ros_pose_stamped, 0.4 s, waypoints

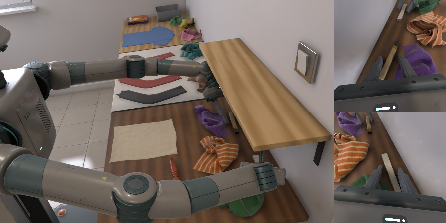R 886 -156 779, 33 68 -66, 90 -44 0, 51. L 869 155 780, 28 -70 -66, -93 -38 0, 51. Base. Camera 564 -809 1528, 2 83 -56, 99 -10 -11
right_pose: {position: {x: 0.8858, y: -0.1560, z: 0.7792}, orientation: {x: -0.772, y: -0.483, z: -0.351, w: 0.219}}
right_gripper: {position: 0.0512}
left_pose: {position: {x: 0.8692, y: 0.1554, z: 0.7800}, orientation: {x: 0.756, y: -0.508, z: 0.342, w: 0.230}}
left_gripper: {position: 0.0512}
base: {forward: 0.0000, left: 0.0000, turn_left: 0.000}

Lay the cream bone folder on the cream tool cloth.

right_pose: {position: {x: 0.8857, y: -0.1558, z: 0.7738}, orientation: {x: -0.772, y: -0.483, z: -0.350, w: 0.219}}
left_pose: {position: {x: 0.8689, y: 0.1556, z: 0.7746}, orientation: {x: 0.756, y: -0.508, z: 0.342, w: 0.229}}
